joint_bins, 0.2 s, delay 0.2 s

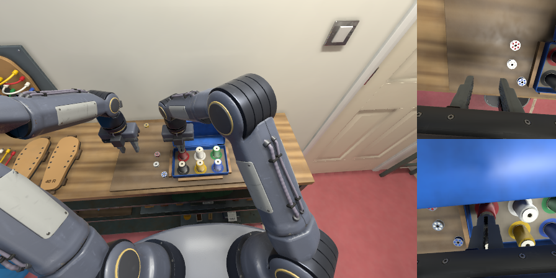R joints -44 58 -16 80 -4 54 37, 474 76 89, 0 0 -100, -1 -100 0, 4. L joints 6 23 5 104 -27 55 14, 443 259 144, 0 0 -100, 0 -100 0, 40. Torso joints 550. Base. Head -4 53. Camera 47 -4 715, 59 -4 -80, -7 -100 0

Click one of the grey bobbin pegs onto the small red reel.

128 127 128 128 128 129 128 33 128 128 128 128 128 128 128 94 128 128 128 128 128 128
